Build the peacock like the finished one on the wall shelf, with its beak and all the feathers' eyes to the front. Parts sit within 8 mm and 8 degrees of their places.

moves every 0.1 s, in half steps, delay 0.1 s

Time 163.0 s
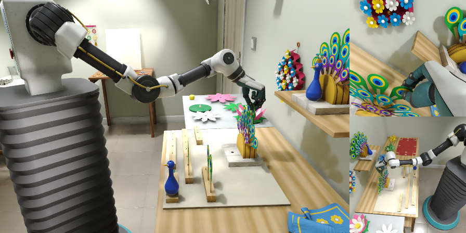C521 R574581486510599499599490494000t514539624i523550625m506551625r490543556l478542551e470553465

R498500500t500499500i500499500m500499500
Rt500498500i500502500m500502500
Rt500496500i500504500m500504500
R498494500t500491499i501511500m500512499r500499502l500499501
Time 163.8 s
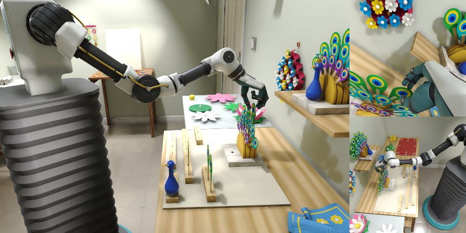C521 R574579486510599499599490494020t515529624i523564625m506564625r490540560l479539555e470553465

R475432486496500500500r500501504l500501503
R447436471494498501500
R421448455490498501500r500500502
R400468445488496501500r500500502l500500501
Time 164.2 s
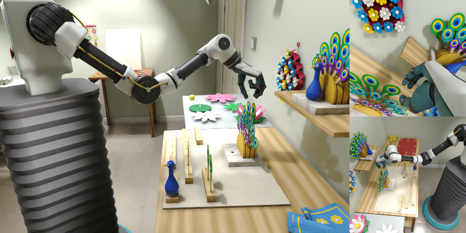C521 R568567482510599496599490495020t515529624i524564625m506565625r490541564l478540558e470554462

R394486442488496501500r500499501
R390504442490496503500
R390516442492498503500l501499501
R392528446494498503500
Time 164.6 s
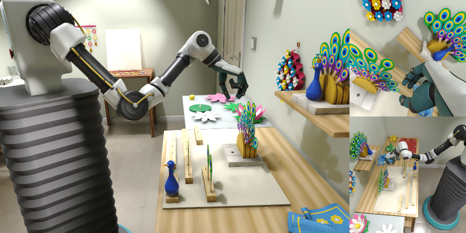C521 R548565471510599489599489498020t515529624i524564625m506565625r490540566l478540559e461564448

R395536448494498503500
R397544449
R399548449496498502500
R401552449494496505500
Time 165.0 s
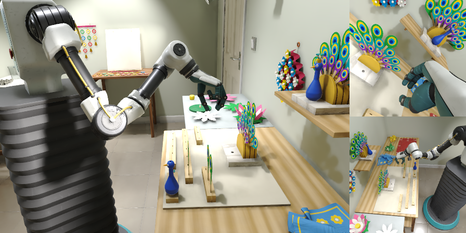C521 R528573460510599486599490500020t515529624i524564625m506565625r490540566l479539559e447569427

R405556449494496503500
R419562455494498503500
R436562464496498502500
R462554476
